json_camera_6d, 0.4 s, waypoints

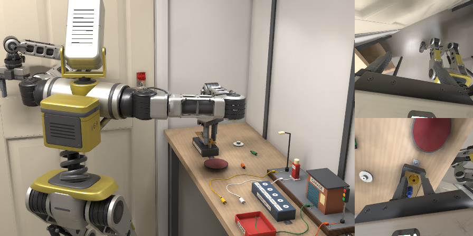R 134 87 2051, -1 94 33, -71 23 -67, 34. L -647 -90 2020, -1 94 34, 95 11 -30, 110. Base. Camera 846, 1 -94 -34
{"right": {"position": [0.134, 0.087, 2.051], "rotation": [0.706, 0.242, -0.666, -0.708, 0.231, -0.667], "gripper": 0.034}, "left": {"position": [-0.647, -0.090, 2.020], "rotation": [0.322, -0.318, 0.892, 0.947, 0.115, -0.301], "gripper": 0.110}, "base": [0.000, 0.000, 0.000]}

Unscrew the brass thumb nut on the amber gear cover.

{"right": {"position": [0.134, 0.087, 2.051], "rotation": [0.706, 0.243, -0.665, -0.708, 0.232, -0.667], "gripper": 0.000}, "left": {"position": [-0.647, -0.090, 2.020], "rotation": [0.322, -0.318, 0.892, 0.947, 0.115, -0.301], "gripper": 0.110}, "base": [0.000, 0.000, 0.000]}
